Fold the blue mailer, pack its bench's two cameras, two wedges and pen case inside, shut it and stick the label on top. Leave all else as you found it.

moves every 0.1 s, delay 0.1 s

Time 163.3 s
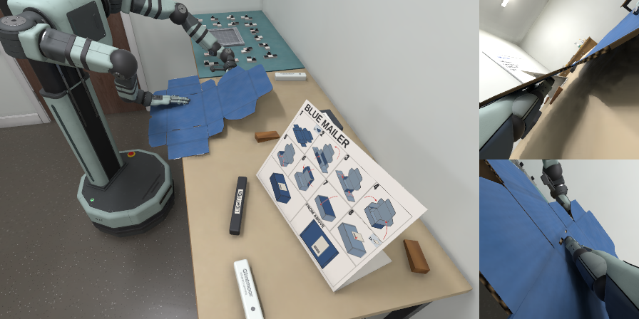C545 R431687518540591508590459516029t547587562i522623578m504633580r485625578e412603464 L498678542513583446482555581025t547413564i522380581m503371585r485378582e435611601

Rt499500500m500493508r500494506 L483474497510507502500
Rt501500500i502496503m499492509r500495506 L476472495512508502500e503451516
Rt500500499i502496504m499492509r500495506 L472477494513507502500t502500498e499456514
Ri502496504r500493508 L468482494513507502500
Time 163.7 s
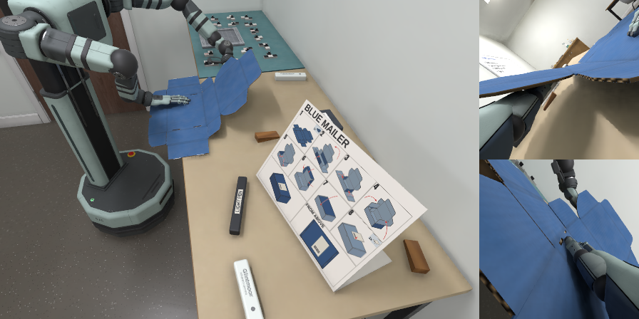C545 R432688518540591507590459516027t547587562i522622578m504632582r485624579e412604463 L490669542506590458488543590024t544412563i522380581m503371585r485378582e436590608

Rt499500500i502496505m499492509r500495506 L466486493513507502500t504501498
Rt499500501i502496505m500492509r500494507 L465493492512507501500
Rt502499501m500492509r500494507 L465500492511506501500t504501499
Rt502499501i501496505m500491510 L466507492509505501500t505501500
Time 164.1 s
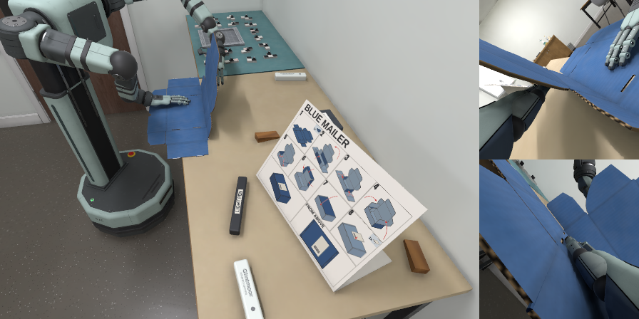C545 R432688518540591507590459516026t547587562i523621579m504630584r485623580e412604463 L477665540502596473496527596023t543411561i522380581m503371585r485378582e435580610

Rt499500501i501496505r500493507 L467512492507503500500t505502501
Ri501496505m500490510 L469517494
Ri501495506m500491509 L472519495501501500500t507503502e499510503
Ri501494507 L480516497t505503502
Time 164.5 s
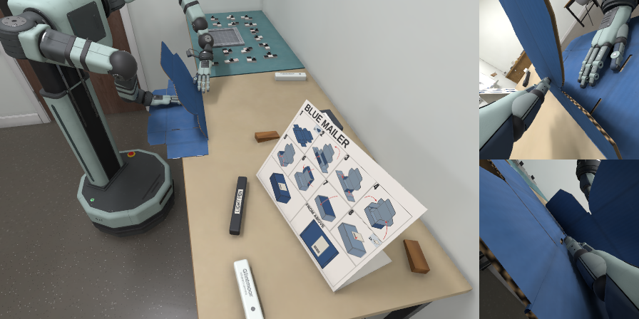C545 R432687518540591507590459516026t547587563i523621580m504630585r485622582e412604463 L463669537500598482500518598023t544411561i522380581m503371585r485378582e434577610

Ri501495506m499491509 L488511498t506503502
Rt500500499 L491509498
Ri500496505m500491509 L491510498501501499500t506504502
L493509498t507504503
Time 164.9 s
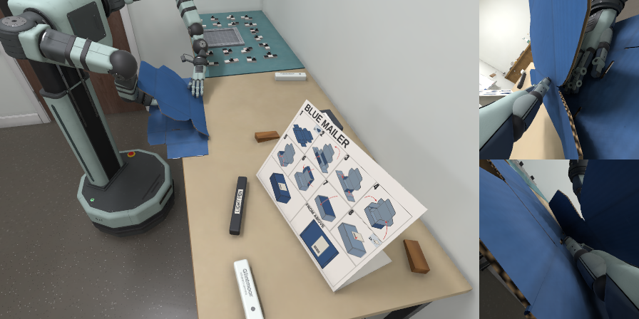C545 R432687518540591507590459516025t546587563i523621581m503629585r485621582e412604463 L457674536499598481499519598022t542410560i522380581m503371585r485378582e434581611

Rt501500500m500490509r501494506 Lt510506503
Ri501496504 Lt512506504
Ri501495505 Lt513507505i502501501
Rm500490510
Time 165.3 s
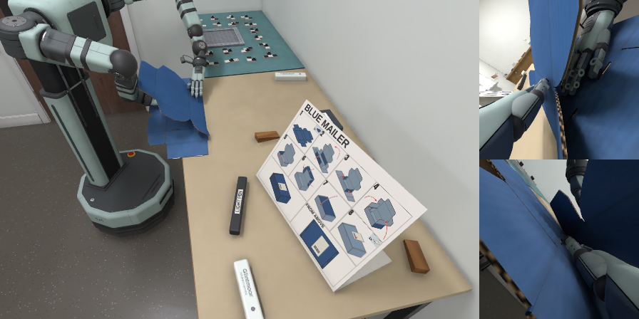C545 R432687518541591507590459516025t547587562i522621581m503629585r485621582e413604463 L457675536499598480500520598022t541410559i521379581m503371585r485378582e434582611

Lt514508505
Lt514509505i502500501
Lt515510505
Ri501496504m501490510r501495506 Lt515510506
